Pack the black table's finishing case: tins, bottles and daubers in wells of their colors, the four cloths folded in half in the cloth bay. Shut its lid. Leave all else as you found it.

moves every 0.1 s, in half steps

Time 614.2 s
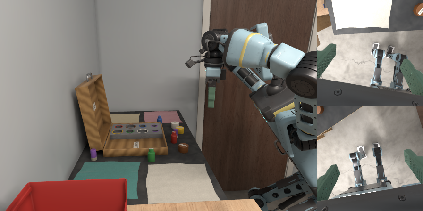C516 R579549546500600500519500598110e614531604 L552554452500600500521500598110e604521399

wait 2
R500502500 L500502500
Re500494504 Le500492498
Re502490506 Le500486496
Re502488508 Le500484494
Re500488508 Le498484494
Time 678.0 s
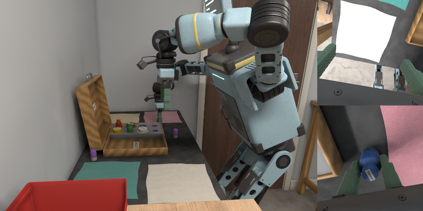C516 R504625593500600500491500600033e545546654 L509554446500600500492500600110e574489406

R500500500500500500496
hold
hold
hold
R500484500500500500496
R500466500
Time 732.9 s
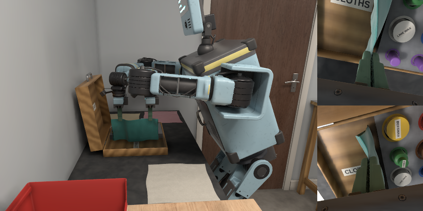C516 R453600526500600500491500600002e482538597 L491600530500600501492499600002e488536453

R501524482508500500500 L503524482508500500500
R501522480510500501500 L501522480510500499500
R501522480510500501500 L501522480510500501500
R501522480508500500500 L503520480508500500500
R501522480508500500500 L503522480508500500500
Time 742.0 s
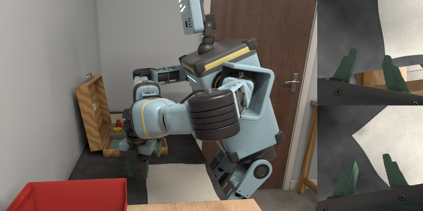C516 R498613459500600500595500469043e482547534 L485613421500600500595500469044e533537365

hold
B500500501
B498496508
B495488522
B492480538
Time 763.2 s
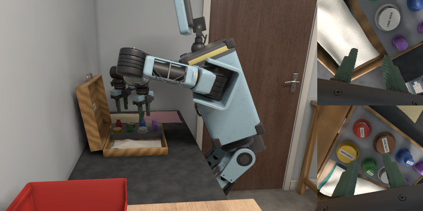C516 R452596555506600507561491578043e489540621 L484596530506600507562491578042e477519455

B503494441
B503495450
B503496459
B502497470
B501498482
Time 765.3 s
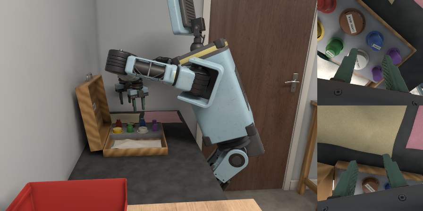C516 R450597595503600502586496551043e508541644 L474597563505600503586494551042e461522488

R467506548498520504500 L457504546498518504500e503502548
R471506550498518506500 L457504548498518504500e503506546
R475506553498518506500 L457504548500518506500e503512544
R481508555500518502500 L457506546500520506500e505512546
R483506555500518500500 L455502545500520506500
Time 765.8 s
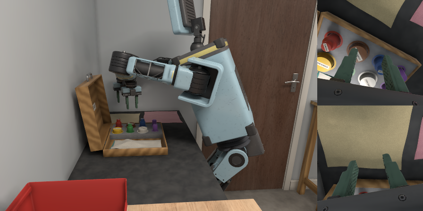C516 R442598609500600500594500535043e510542647 L462598576501600501593498536042e462524501

R485512555500518500500 L455508543498518504500
R487512557500516500500 L455510543498516502500
R489510557500516500500 L455510543500516502500
R489512555500518502500 L456512541502516502500
R489514553502518502500 L454514539502516500500
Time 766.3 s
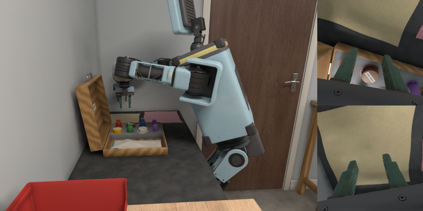C516 R438601625500600499598500519043e512543650 L450600587500600500598500520042e464531513

R489516551502518500500 L454518539500516500500
R489526545500514500500 L460528534500516502500
R492536538500508500500 L466538528500512502500
R495540524500504500500 L475542519
R497536512 L487540509
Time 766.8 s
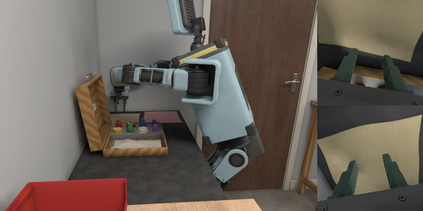C516 R436610636500600500600500508043e512547650 L440610596501600500600499509042e469541526

R500528506 L494530502e504512506
R500520502 L498520500
R500510500 L500510500
hold
hold
R500500500 L500500500
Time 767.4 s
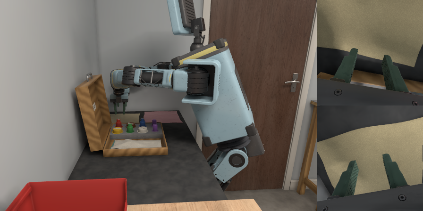C516 R436614636500600500600500508043e512550650 L439614596500600500600500509042e470543527

R500502500
R500508502 L500508500
R500518504 L500518500
R500528506 L500528500500502500500
R498534506 L498532500
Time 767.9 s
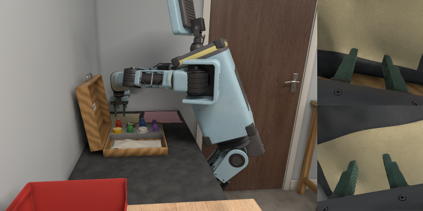C516 R436617637500600500600500508043e512552649 L439617596500600500600500508042e470545528

R500540506 L500538498
R500542506 L500542498
R500538504 L498538500
R498532502 L500530500
R500524502 L500522500
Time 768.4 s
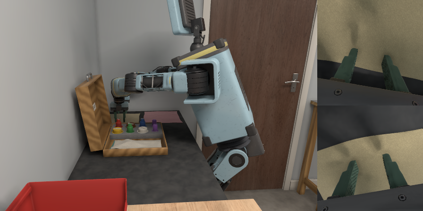C516 R435628638500600500600500508043e511557646 L439628595500600500600500508042e472552529

R502516502 L500516500
R500506500
hold
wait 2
R500502500 L500502500
R500504500 L500504500
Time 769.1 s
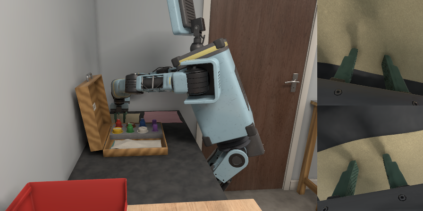C516 R436630638500600500600500508043e511558646 L439629595500600500600500508042e472553530

R500506500 L500506500
R500506500 L500506500
R500506500 L500506500
R500506500 L500506500
R500508500 L500506500
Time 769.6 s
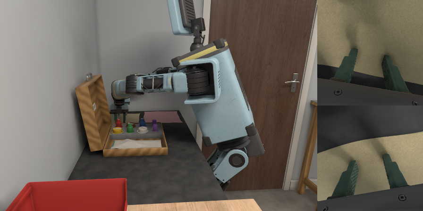C516 R435631638500600500600500508043e511559645 L439631595500600500600500508043e473554530

R500508500 L500508500
R500508500500500498495 L500508500502500500496
hold
L500506500
hold
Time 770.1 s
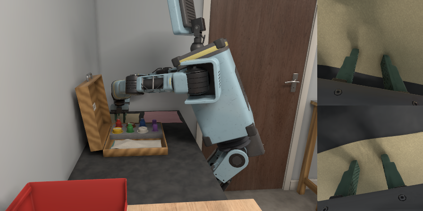C516 R435632638500600500600500508038e510559644 L439631595500600501600500508039e473555530

R502508500500500500494 L498506500498500502493
hold
L496506500500500500500
hold
R502506500500500498493 L496506500500500502494
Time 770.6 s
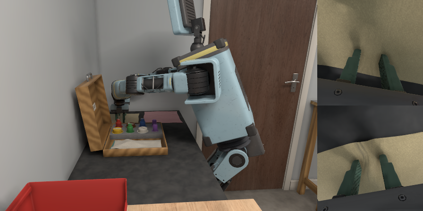C516 R435632638499600500600501508032e511559645 L439631595501600500600499508032e473555530

L496506500500500502500
hold
R500508502
R500508502500500500494 L498506500500500500493
hold
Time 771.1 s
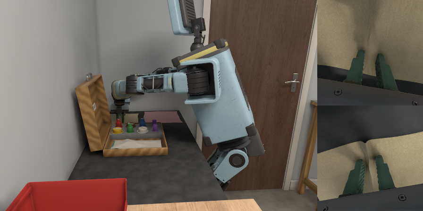C516 R435632638499600500600501509020e511559645 L439631595500600500600500508020e473555530

L496506500
hold
R502508500500500498492 L496506500500500502493
hold
hold
hold
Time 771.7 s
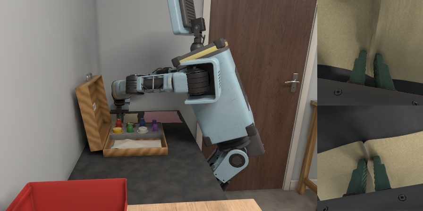C516 R435632638500600500600500509013e511559645 L439631596500600500600500508014e473555530

R500508502500500500494 L498508500500498500493
R500508502500500500494 L498506500500498500493
R502506502500500498495
R502508502 L498508500500500500495
hold
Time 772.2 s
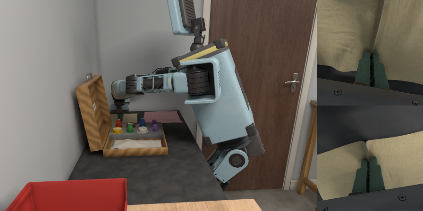C516 R435632638500600500600500509002e510559644 L439631596500600501600500508002e473555530

L498506500
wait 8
R502498502 L498498500
R502486500 L498486500498496500500
R502468500 L498470500
R500454500 L502456500
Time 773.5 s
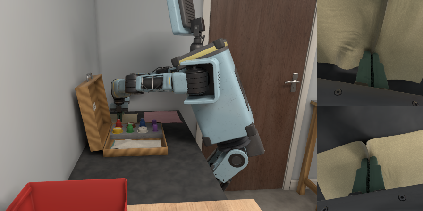C516 R435630638500600500600500509002e511557646 L439629596500600500600500510002e472553529

R500446500 L502448498
R500444500 L500442498
R500442498 L498442500
R500440498 L500442500e496458494
R502440496 L502440496e493458488
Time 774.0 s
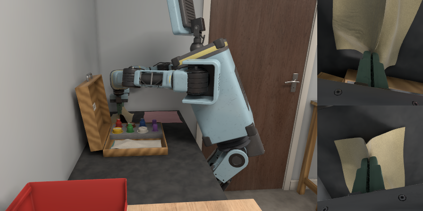C516 R435613638500600500600500509002e512549650 L439612596500600500600500510002e470543527

R505440490 L503440490e489462481
R507446482500498500500 L507446482
R508446474500496500500 L513446477500498500500
R512454467 L518454467500496500500
R514458461500496500500 L520458461500494498500
